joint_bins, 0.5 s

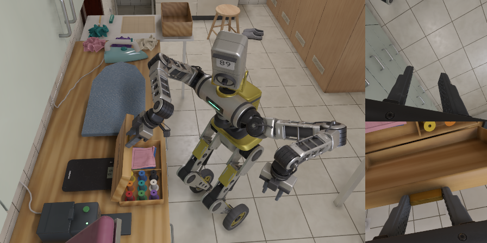R joints 130 -3 -111 67 -86 91 -86, 550 -18 229, 56 -36 -75, 54 84 0, 50. L joints 41 122 -23 110 120 -101 21, 248 468 176, 0 0 -100, -26 97 0, 40. Torso joints 321. Base. Camera 888 737 1128, -45 -56 -70, -80 61 3

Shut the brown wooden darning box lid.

132 124 130 149 128 131 151 109 128 128 128 128 128 128 128 93 128 128 128 128
